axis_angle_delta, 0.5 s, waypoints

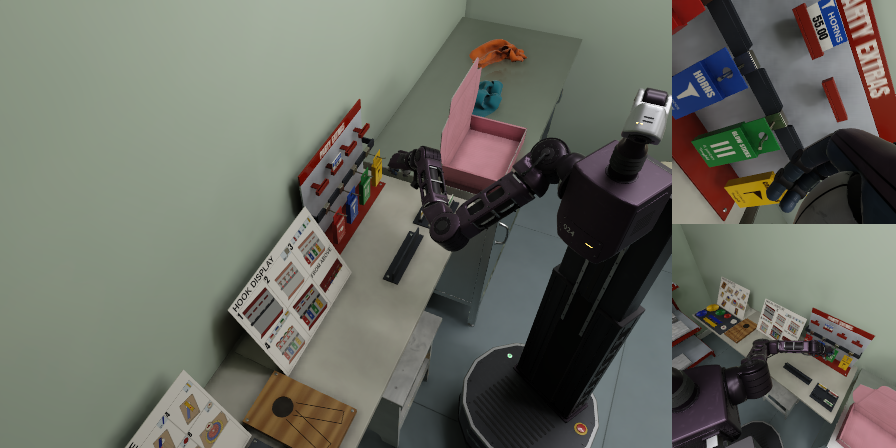R 198 -606 252, -32 -26 -91, 47 -88 9, 17, tips 13 25 105, 20 54 105, 5 54 105, -9 34 55, -18 33 50. Base. Camera 1028 447 1527, -32 -58 -75, -84 54 -6

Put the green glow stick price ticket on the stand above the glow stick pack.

position: -15.3 4.2 -12.1; rotation: -0.07 0.84 0.54 2.1; thumb: 0.0 0.1 0.0; index: 0.0 0.0 0.0; middle: 0.0 0.0 0.0; ring: 0.0 0.0 0.0; little: 0.0 0.0 0.0
base: 0.0 0.0 0.0
